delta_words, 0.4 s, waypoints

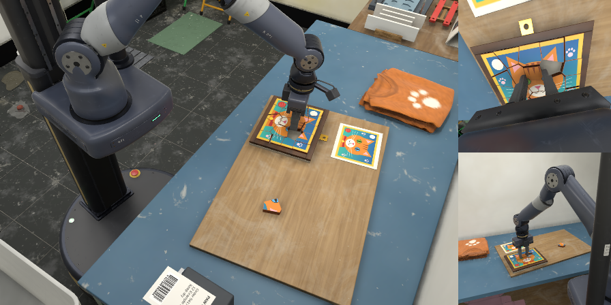R 186 754 782, 0 100 0, -30 0 -96, 32. Base. Camera 798, 0 75 66, 100 0 0

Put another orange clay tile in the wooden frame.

R right 0 tipaway 0 open 15 B500500500
